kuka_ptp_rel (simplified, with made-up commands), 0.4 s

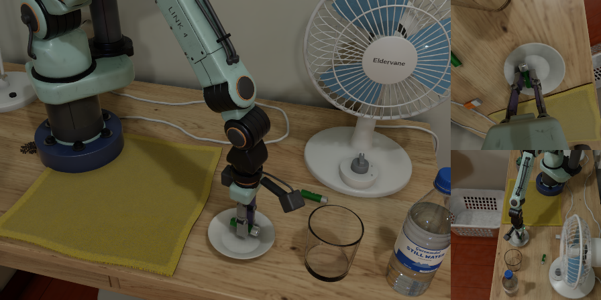R joints -19 50 2 99 -4 32 -8, 369 160 35, -4 7 -100, 50 -86 -8, 13. Camera 776 -133 582, -67 41 -62, 51 86 2

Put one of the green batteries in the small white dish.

PTP_REL {A1 0.27, A2 0.08, A3 0.06, A4 0.33, A5 -0.29, A6 -0.72, A7 -0.16}
GRIP(0.0)
